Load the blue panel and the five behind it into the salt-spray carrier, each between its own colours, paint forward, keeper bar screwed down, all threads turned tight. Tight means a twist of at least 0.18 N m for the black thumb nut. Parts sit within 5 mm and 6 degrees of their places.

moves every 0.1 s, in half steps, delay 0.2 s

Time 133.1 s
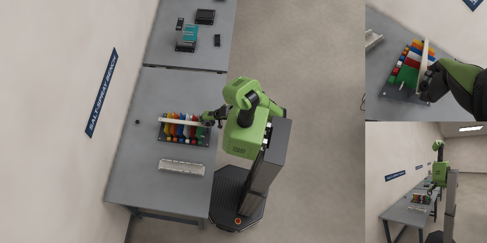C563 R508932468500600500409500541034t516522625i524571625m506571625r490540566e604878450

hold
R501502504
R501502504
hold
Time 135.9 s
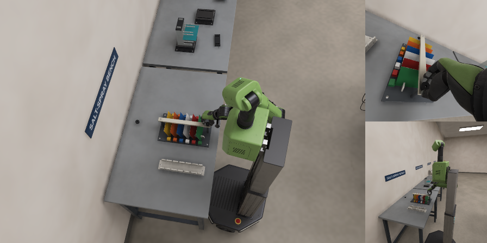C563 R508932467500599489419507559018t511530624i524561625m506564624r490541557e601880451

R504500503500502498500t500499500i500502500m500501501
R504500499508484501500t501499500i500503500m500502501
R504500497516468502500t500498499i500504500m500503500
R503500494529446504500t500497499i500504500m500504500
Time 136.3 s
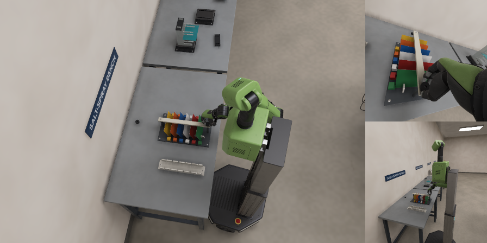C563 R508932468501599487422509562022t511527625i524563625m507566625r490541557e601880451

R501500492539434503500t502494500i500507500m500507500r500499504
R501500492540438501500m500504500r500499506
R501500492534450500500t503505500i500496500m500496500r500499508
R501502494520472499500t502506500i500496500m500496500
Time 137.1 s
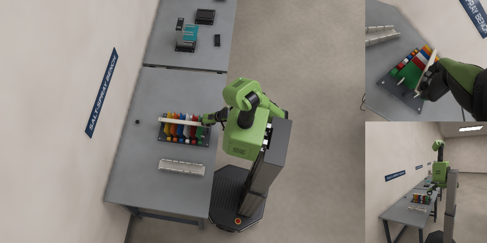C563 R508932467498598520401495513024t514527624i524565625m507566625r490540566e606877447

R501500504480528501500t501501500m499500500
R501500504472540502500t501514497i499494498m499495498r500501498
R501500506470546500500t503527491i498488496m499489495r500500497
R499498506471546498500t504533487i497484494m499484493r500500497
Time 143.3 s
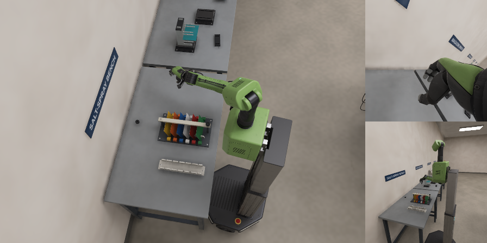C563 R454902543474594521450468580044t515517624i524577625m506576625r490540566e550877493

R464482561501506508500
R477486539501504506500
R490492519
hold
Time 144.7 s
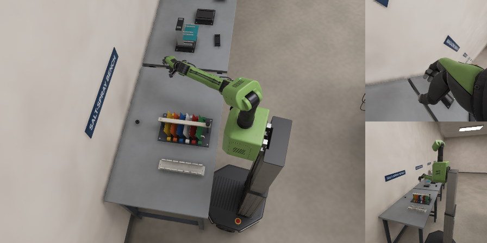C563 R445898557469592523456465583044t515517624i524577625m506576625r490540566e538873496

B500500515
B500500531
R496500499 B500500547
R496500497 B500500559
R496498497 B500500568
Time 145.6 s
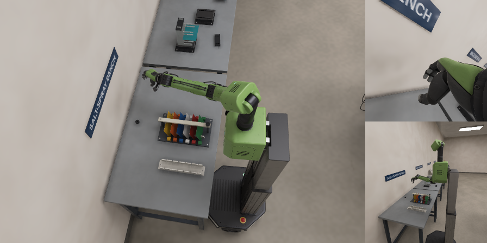C563 R407898522464592514436465569044t515517624i524577625m506576625r490540566e511873486

B500500551
R502500502 B500500537
B500500520
R503500504
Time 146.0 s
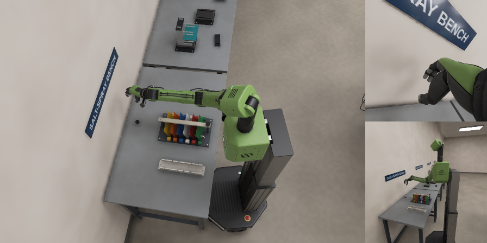C563 R388898495463592508426465557044t515517624i524577625m506576625r490540566e497873478

R503500504
hold
hold
hold
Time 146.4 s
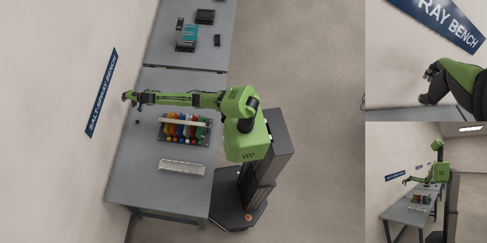C563 R386898492462592507425465556044t515517624i524577625m506576625r490540566e497873477

hold
R500506500e500508500
R500520500e500520500
R500534500e500534500
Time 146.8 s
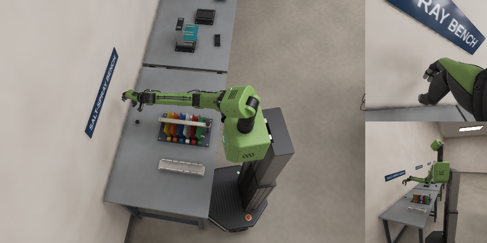C563 R386898492462592507425465556044t515517624i524577625m506576625r490540566e497874477

R500546500e500542500
R500556500e502546498
R500554498e502546498
R500550498e500546498
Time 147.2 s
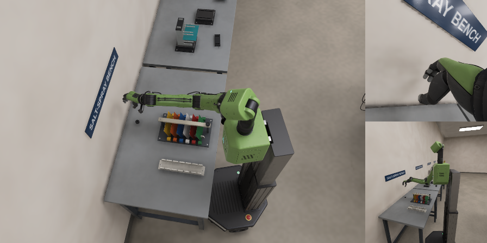C563 R386906492462592507425465556044t515517624i524577625m506576625r490540566e497882477

R500544500e500546500
R500544500e500546500
R500546500e500546500
R500548498e500546500
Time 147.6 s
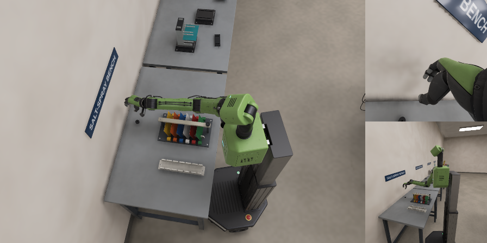C563 R386917492462592507425465556044t515517624i524577625m506576625r490540566e497892477

R500548498e500546500
R500546498e500546500
R500544500e500546500
R500536500e500544502
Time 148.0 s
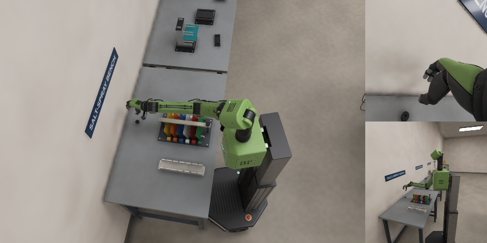C563 R386927492462592507424465556044t515517624i524577625m506576625r490540566e497902477

R500522500e498532502
R500508500
hold
hold
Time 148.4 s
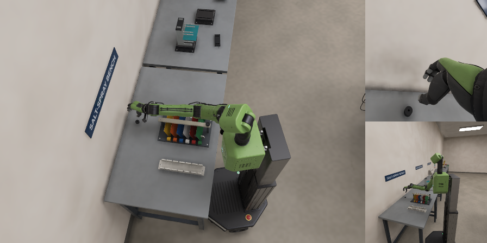C563 R386933492462592507425465556044t515517624i524577625m506576625r490540566e497908477

hold
R500504500
R500514498499502494500
R498526498499504490500
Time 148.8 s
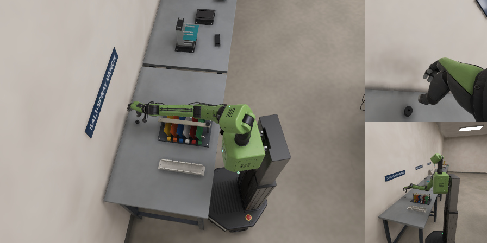C563 R386933492462592507425465556044t515517624i524577625m506576625r490540566e497908477

R494540497496504482500
R494552499495506476500
R494560499494508471500
R494558501494506469500
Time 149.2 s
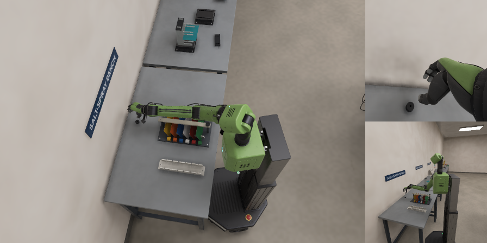C563 R386940492471596506423473558044t515517624i524577625m506576625r490540566e492908473

R496550499494506471500
R498540498493504475500
R500528500495502480500
R500516502496502488500
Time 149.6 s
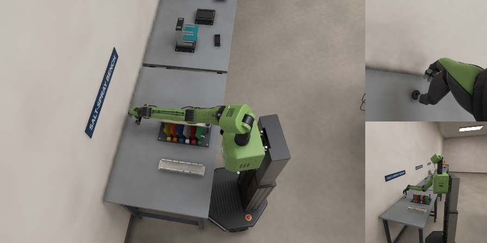C563 R385952491492600502422493562044t515517624i524577625m506576625r490540566e481903466

hold
R500502500500500498500
hold
hold
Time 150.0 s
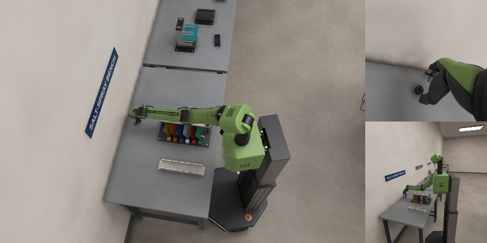C563 R386955492500600500423500564044t515517624i524577625m506576625r490540566e478901465

R502510500t500503500i499497500m500498500
R502522500500498500500t500504500i499499500
R502528500500496500500t500503500i500498500
R500528500500496502500t500503500m500499500
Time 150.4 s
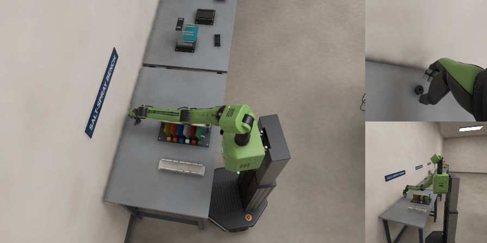C563 R386956492500600500422500563042t515518624i524575625m506575625r490540566e478901465

R500526500500496502500t500500501
R500522500500496500500t500503500m500498500
R500512500t500502500i500498500m500497500
R500506500t500505500i500496501m500496501
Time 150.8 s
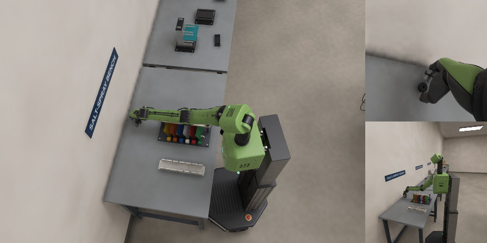C563 R386962492500600500421500561038t515520625i524574625m506574625r490540566e477901464

Rt500504500m500496500
Rt500504500i500496500m500495500
Rt500504500i500494500m500494500
Rt500504500i500494500m500495500
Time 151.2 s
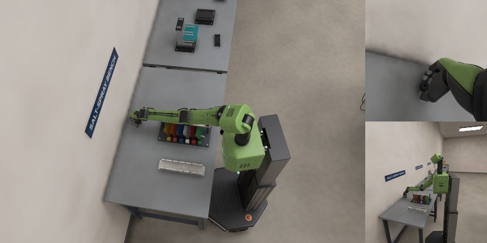C563 R386963492500600500420500560030t515525624i524571626m506569625r490540566e477901464

Rt500504500i500495500m500495500
Rt500499500i500494500m500499500
Rt500504499i499498499m500498499
R500498500t501509497i499497498m500497498r500501498
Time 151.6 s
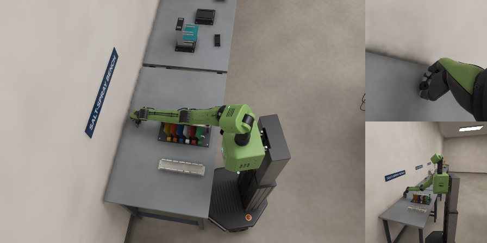C563 R386963492500600500420500560022t515528625i524565626m506564626r490540566e477901464

R500484500500502500500t501512497i499497498m500496498r500500497
R500466500500504500500t501509498m500497499r500500497
R499450496500504502500m500496499r500500497
R498438488r500500497
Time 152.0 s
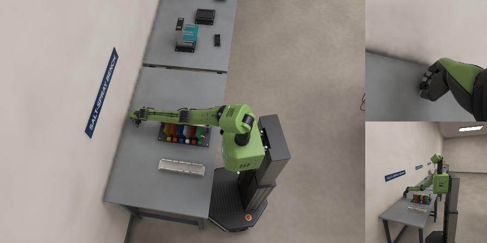C563 R386961492500600500421500561020t515529624i524565625m506564625r490540564e478901464

R496430466503496506500r500500497
R493426444504488512500t500509498i499495499r500500497
R491428429504482516500t501510498m500495498r500501497
R488430423504478518500t501511497i499494499
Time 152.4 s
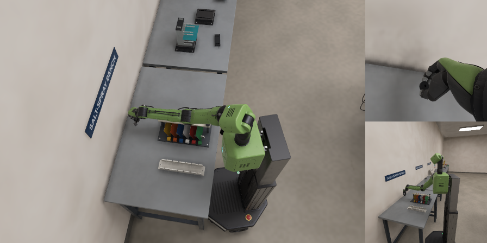C563 R385948487497600501420496560021t515529624i524565625m506564625r490540560e481904465

R487432419504476518500r500501498
R489434417504474518500r500501499
R489434417505474520500
R489434417505474520500r499501499
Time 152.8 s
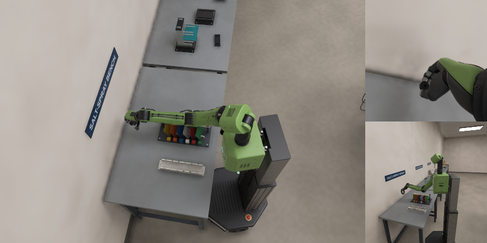C563 R382933472483599503413484547020t515529624i524565626m507563625r490541557e484908461

R489432417505476520500
R491432416505476520500
R492436422504478518500
R493444430504480516500
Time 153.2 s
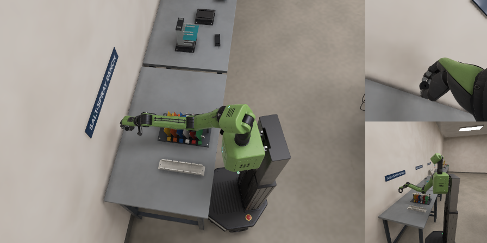C563 R380919455469595503409470530020t515529624i524565626m507563625r489543556e484910455

R493458446502484514500
R497472462501490510500
R497486480
hold
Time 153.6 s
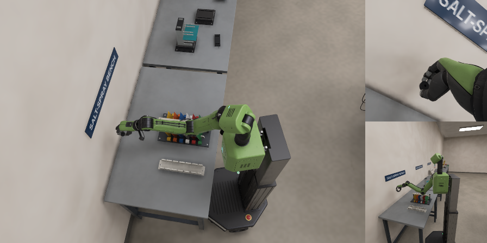C563 R378908442459591501410459517020t515529624i524565626m507563625r489543556e483911449

R500500498
R500500500500500500500
B499500500
B492500497
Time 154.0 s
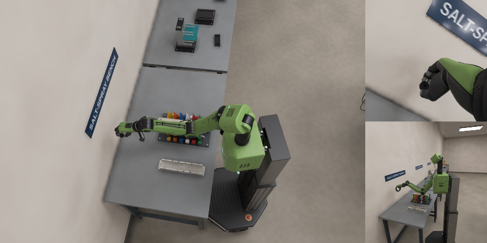C563 R378907441458591500410458516020t515529624i524565626m507563625r489543556e483911449

B479500490
B463501482
B450501475
R512492502 B442501472
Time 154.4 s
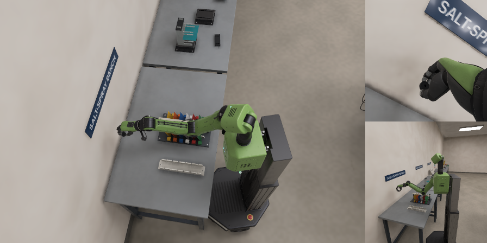C563 R386908446459591501411459518020t515529624i524565626m507563625r489543556e492911452

B440502471
B441502471
B447501476
B458501482
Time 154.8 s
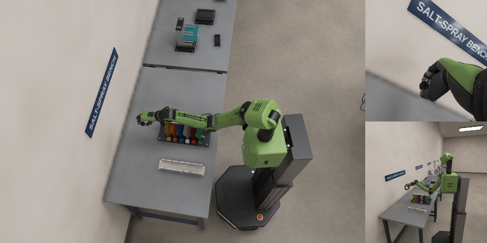C563 R417907463458591505413458526020t515529624i524565626m507563625r489543556e521911460

R497502496 B473500486
B487500493
B490500491
B484500482
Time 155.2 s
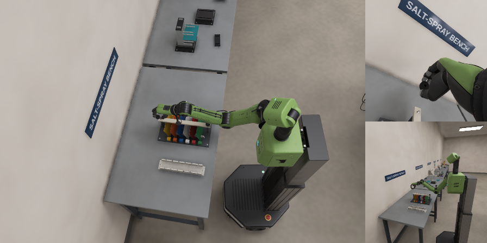C563 R433906470458590506414458529020t515529624i524565626m507563625r489543556e537911462

R502498502 B481501477
B487500485
hold
hold
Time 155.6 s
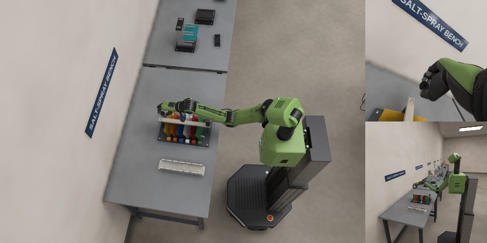C563 R443906479458591508416458533020t515529624i524565626m507563625r489543556e546911465

hold
hold
hold
hold
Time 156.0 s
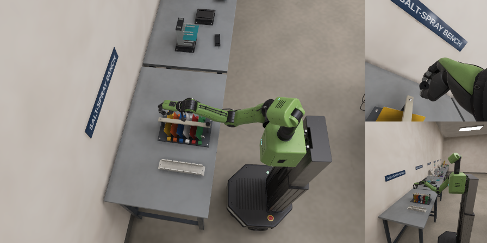C563 R441908478459591508415459533020t515529624i524565626m507563625r489543556e546911465

hold
hold
R494506501499500494500
R494510503498502486500
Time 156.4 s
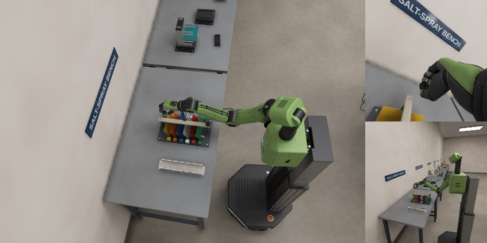C563 R441907478459591508415459533020t515529624i524565626m507563625r489543556e546911465

R482520504497502478500
R471532506494502472500
R465538507494502467500
R469540508493502465500
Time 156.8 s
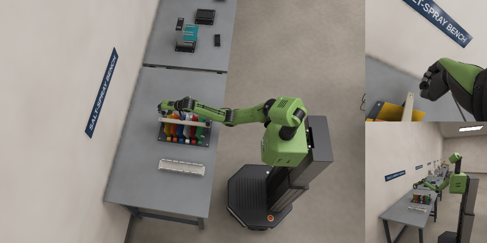C563 R438911479472596506411472535020t515529624i524565626m507563625r489543556e539906464

R473538510494500469500
R479538509495500474500
R487538506496500482500
R492536503496500488500
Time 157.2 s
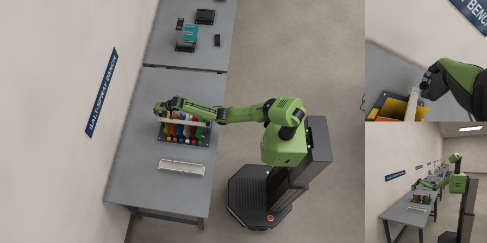C563 R433920480495600502407494536020t515529624i524565626m507563625r489543556e528895462

R496532501
R500526500
R502518500
hold
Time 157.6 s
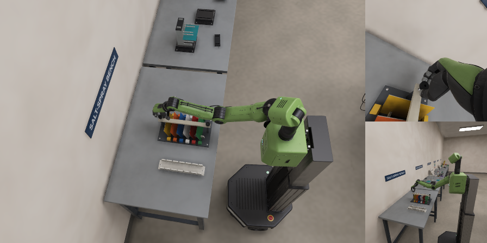C563 R432927480500600500407500536020t515529624i524565626m507563625r489543556e527893462

hold
hold
R498502502
R496504503
R496506503
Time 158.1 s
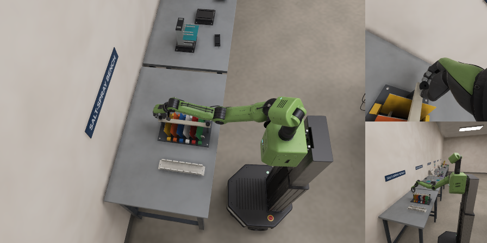C563 R432928480500600500407500536020t515529624i524565626m507563625r489543556e527893462

R498506502
R498506500
R500506500
R500506500
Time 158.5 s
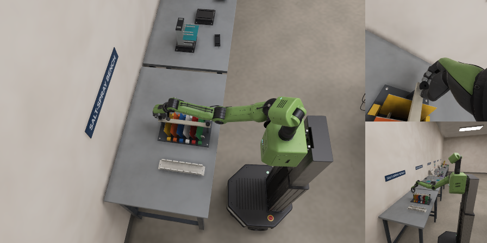C563 R432929481500600500407500536020t515529624i524565626m507563625r489543556e527893462

R500508500
R500508500
R500506500
R500504500
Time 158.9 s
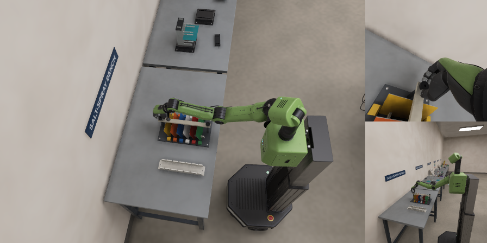C563 R432931481500600500407500536020t515529624i524565625m507563625r489543556e527893462

hold
R500504500500500500500
hold
Rt501508498i499496499m499497499
R500504502t500503500i500498500m500499500
Rt500499500i500501500m500501500
R501504504t500498500i500502500m501502500
R505504507t500497500i500504500m500504500
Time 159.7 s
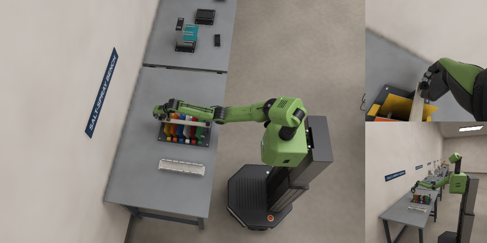C563 R432931481499600501407499536022t515528624i524565626m506563625r489543556e527893462

R520502516504502499500t500496500i500504500m500505500
R531498524504504499500t500496500i500505500m500506500r500499504
R504498528r500499505
R466498519500500498500r500500506
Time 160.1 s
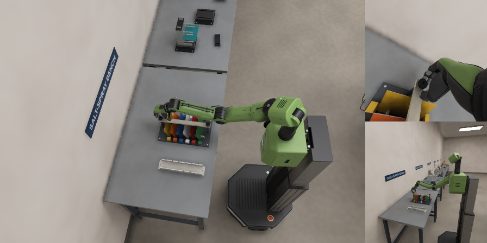C563 R435931484500600503407499537032t515524624i524572626m507569625r489542557e530896463

R448498474494496501500r501499506
R461502431490492501500
R501500429r500499503
R535496459498498502500t508507500
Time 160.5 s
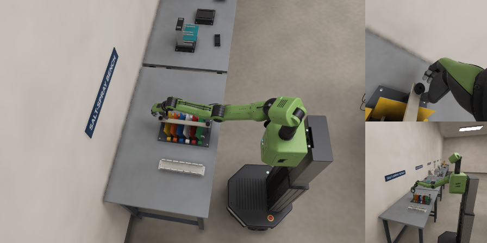C563 R428932481501600499407501536040t508516624i524572626m507571625r490541564e524889461

R551502522506504499500t502503500
R539502568510508499500r500500501
R503504572m498495499
R467502541502502498500i499495499
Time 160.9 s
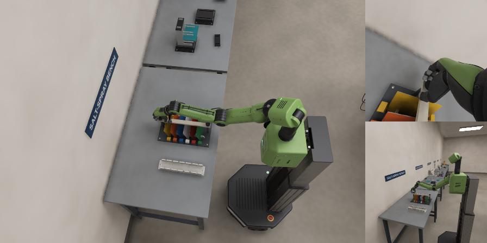C563 R435931481499600502407499536037t515523624i525576626m507574626r490541566e530897462

R451496478494496501500
R461498431490494501500
R499500430t502500500
R533498461t507506500
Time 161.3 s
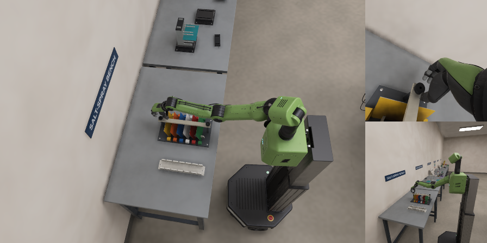C563 R428932480501600499407501536039t509517624i524571625m506571625r490541566e523889461

R551504524506504499500
R541500567510506499500t500501500
R503502572508506497500m500495499
R469502540502502498500i498496500
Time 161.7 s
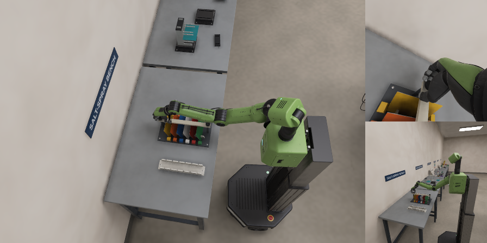C563 R435931481499600502407499536037t515522625i525575626m506574626r490541566e530897462

R451498478494496501500i499498500
R461500431490494503500
R499500430
R535498461498498502500t508507500
